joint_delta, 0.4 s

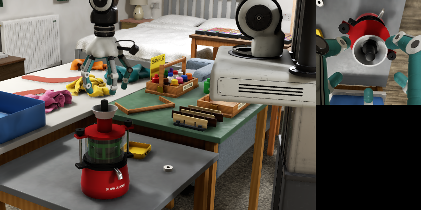R joints 0 18 124 0 38 -20, 486 3 340, 0 0 -100, 94 35 0, 93, tips 0 -55 147, 52 -17 147, 32 44 147, -32 44 147, -52 -17 147. Torso joints 839. Base. Camera 100 1291 712, 16 -94 -31, -98 -18 3

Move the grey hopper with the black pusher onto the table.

R498535501500464502501i501499500m500500500r500500500l499499500
